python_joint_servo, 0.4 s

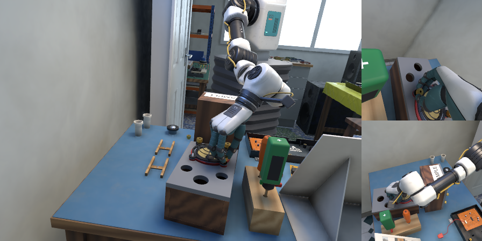R joints 46 24 39 -20 -75 75, 539 -574 139, 0 -1 -100, 5 -100 1, 9, tips 15 36 123, 24 61 125, 6 60 124, -10 42 56, -22 42 51. Torso joints 440. Base. Camera 986 -962 456, -82 45 -36, 46 89 7
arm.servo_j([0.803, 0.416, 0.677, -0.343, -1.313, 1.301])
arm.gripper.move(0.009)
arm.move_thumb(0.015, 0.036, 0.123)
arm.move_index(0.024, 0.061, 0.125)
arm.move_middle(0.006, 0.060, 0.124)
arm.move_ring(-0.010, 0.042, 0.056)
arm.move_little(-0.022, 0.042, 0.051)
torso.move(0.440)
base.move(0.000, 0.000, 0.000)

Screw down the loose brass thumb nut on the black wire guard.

arm.servo_j([0.594, 0.521, 1.008, -0.025, -1.189, 0.809])
arm.gripper.move(0.012)
arm.move_thumb(0.015, 0.035, 0.123)
arm.move_index(0.024, 0.062, 0.124)
arm.move_middle(0.006, 0.062, 0.124)
